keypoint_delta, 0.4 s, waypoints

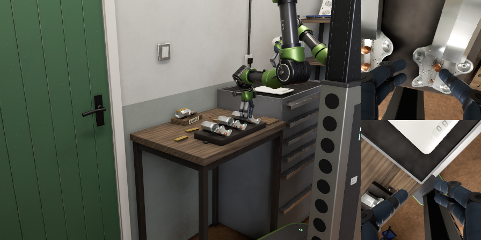R 558 273 1946, 0 100 0, 100 0 4, 39, tips 0 -29 145, 12 28 146, -12 28 146. L 334 488 1720, 0 100 0, 57 0 82, 48, tips 0 37 149, 12 -29 147, -12 -28 147. Base. Camera 558, -1 28 96, 100 2 0

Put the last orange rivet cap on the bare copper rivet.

R500500499505500501496500501t500500500i500499500m500499500 L501494499496500495502499504t500495497i500500500 B500501500
